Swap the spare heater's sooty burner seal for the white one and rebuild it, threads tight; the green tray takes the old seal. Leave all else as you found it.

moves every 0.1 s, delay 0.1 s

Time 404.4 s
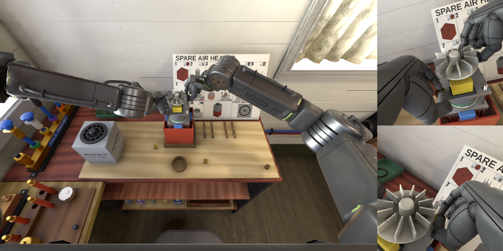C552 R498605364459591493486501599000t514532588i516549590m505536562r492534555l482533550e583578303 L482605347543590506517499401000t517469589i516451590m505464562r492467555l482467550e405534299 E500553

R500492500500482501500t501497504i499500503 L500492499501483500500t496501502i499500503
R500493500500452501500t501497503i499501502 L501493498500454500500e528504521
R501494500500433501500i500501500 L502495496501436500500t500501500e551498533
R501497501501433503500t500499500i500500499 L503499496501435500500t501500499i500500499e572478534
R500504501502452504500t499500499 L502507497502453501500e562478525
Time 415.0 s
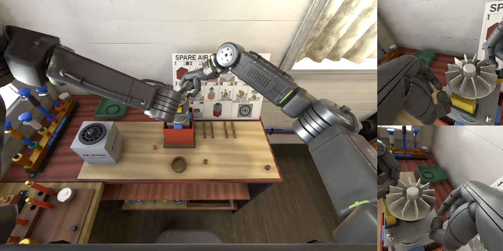C553 R498602362471590467425500566000t515530590i515549592m505536562r492534555l482533550e576574305 L482602346528590533576500434000t515470590i515451592m505464562r492467555l482467550e422529305 E500553

R511497507499532502500 L491497492502525498500
R514497509499535502500t500495500e524496491 L489497489502528498500t500505500
R522499516499535502500e522495492 L486498486502528498500e449515476
R530504518500534501500 L482500483501528498500e440526469
R530515500500530501500 L476506479501528499500e436536462
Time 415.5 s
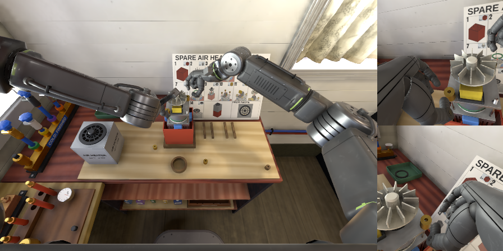C553 R502602366459589479455500589012t514522591i514557592m505536562r492534555l482533550e584573302 L479602343539589524552500415012t515478591i514443592m505464562r492467555l482467550e409528299 E500553

R524526473500525500500 L471514477501528499500e440540456
R516533449500521500500 L473528482501527500500e451543460
R511536437500518500500 L479541491500527500500e466542470
R509537434500517501500 L484551499500526500500e481534483
R508537434500516501500 L487555504500525500500e491532492
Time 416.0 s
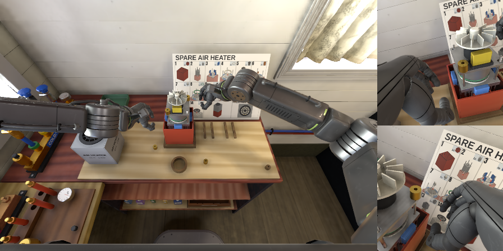C553 R512612358454589495489500599012t514522591i514557592m505536562r492534555l482533550e597578293 L470609336546588508516500401012t515478590i514443592m505464562r492467555l482467550e388543285 E500553

R508538434499516501500 L489554505500524500500
R508537434499516500500 L491551505500522500500
R507536438500516500500 L493546503501516500500
R506536446500514500500 L495542502501510500500
R504539459500510500500 L497538500
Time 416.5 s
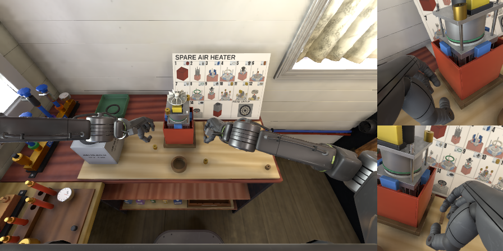C553 R515627332454588506512500599012t514522591i514557592m505536562r492534555l482533550e604589279 L466630337546588492484500401012t515478590i514443592m505464562r492467555l482467550e386553284 E500553

R503541473 L499534500500502500500
R502539486 L499529500
R501535493e496510490 L500525500
R501530497e496507494 L500520499
R500523498 L500516498
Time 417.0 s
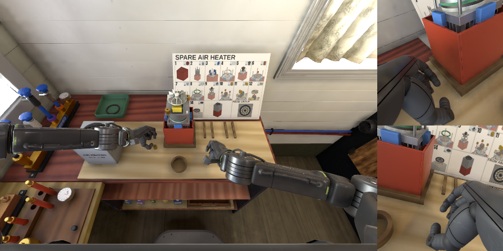C553 R516642322454588510521500598012t514522591i514557592m505536562r492534555l482533550e603598270 L465644338546588490479500402012t515478590i514443592m505464562r492467555l482467550e388563285 E500553

R500515498 L500510499
hold
hold
hold
hold
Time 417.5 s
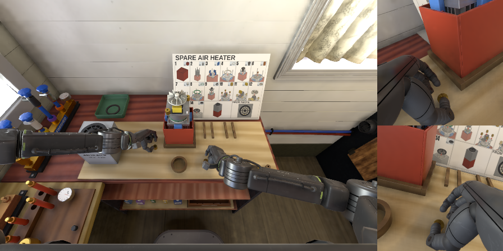C553 R516649321454588510521500598012t514522591i514557592m505536562r492534555l482533550e602600269 L465649338546588490479500402012t515478590i514443592m505464562r492467555l482467550e389567285 E500553

hold
hold
R500499500
L500499499
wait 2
R501504498 L500504499
R502509498500501501500 L500509498
R502513498 L500513498
R501514498 L500514498
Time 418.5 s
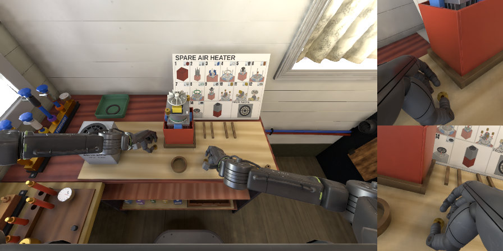C553 R516650321454588510521500598012t514522591i514557592m505536562r492534555l482533550e602600269 L464651338546588490479500402012t515478590i514443592m505464562r492467555l482467550e389568285 E500553

R501513499 L500513499
R500511499 L500511500
R500507499
hold
hold
